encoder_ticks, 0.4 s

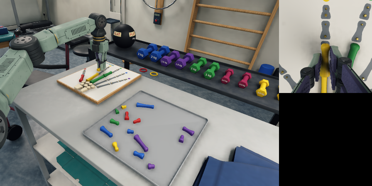R joints -47 99 86 52 85 99 -18, 850 240 59, 0 0 -100, 23 -97 0, 14. Torso joints 567. Base. Camera 212 -480 511, 68 47 -55, 59 -80 5
1510,3179,3028,2635,3014,3172,1838,14,567,0,0,2048

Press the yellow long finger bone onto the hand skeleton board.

1503,3166,3033,2651,3019,3159,1832,0,567,0,0,2048
